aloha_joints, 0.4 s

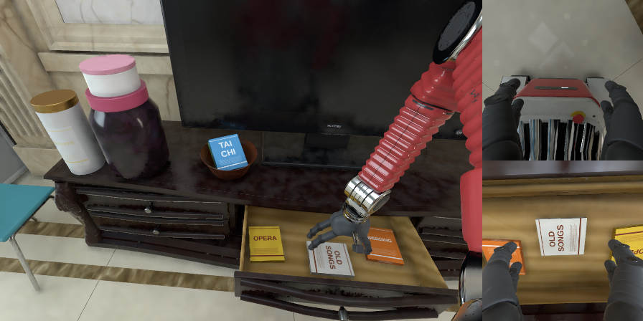R joints -27 122 -23 116 40 -14 35, 343 -526 117, 6 -5 -100, 71 70 1, 126, tips 18 -78 144, 18 78 144, -18 78 144, -18 -78 144. L joints 12 -6 -42 108 -13 -102 128, 325 -21 44, 0 0 -100, 0 -100 0, 126, tips 18 74 147, 18 -74 147, -18 -74 147, -18 74 147. Torso joints 101. Head -40 39. Camera 226 -55 751, 59 -50 -63, -64 -76 0
[0.204, -0.107, -0.727, 1.879, -0.227, -1.776, 2.229, 1.00, 0.018, 0.074, 0.147, 0.018, -0.074, 0.147, -0.018, -0.074, 0.147, -0.018, 0.074, 0.147, -0.478, 2.125, -0.400, 2.023, 0.696, -0.241, 0.610, 1.00, 0.018, -0.078, 0.144, 0.018, 0.078, 0.144, -0.018, 0.078, 0.144, -0.018, -0.078, 0.144, 0.101, -0.701, 0.682]

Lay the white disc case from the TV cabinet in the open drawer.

[0.204, -0.107, -0.727, 1.880, -0.226, -1.776, 2.228, 1.00, 0.018, 0.074, 0.147, 0.018, -0.074, 0.147, -0.018, -0.074, 0.147, -0.018, 0.074, 0.147, -0.170, 2.372, -0.678, 2.228, 0.751, -0.120, 0.632, 1.00, 0.018, -0.079, 0.143, 0.018, 0.079, 0.144, -0.018, 0.079, 0.143, -0.018, -0.078, 0.144, 0.101, -0.700, 0.683]
